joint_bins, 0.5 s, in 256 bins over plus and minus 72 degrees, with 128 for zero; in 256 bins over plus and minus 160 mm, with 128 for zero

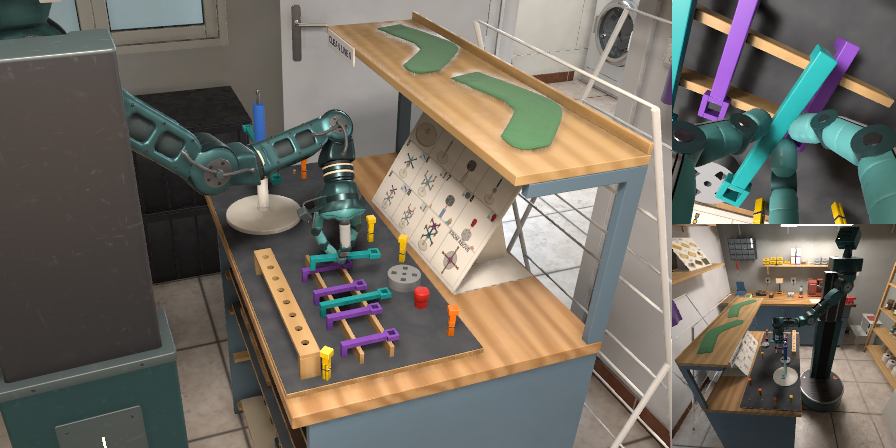R joints 76 40 58 -39 -110 -78, 134 -483 91, 0 1 -100, 99 -14 0, 12, tips 0 -19 153, 11 6 151, -10 6 152. Torso joints 786. Base. Camera -940 -52 834, 80 -32 -51, -36 -93 1

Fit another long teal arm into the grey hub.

128 152 81 158 124 198 0 128 128 128 129 127 129 127 127 128 128 128 128 128
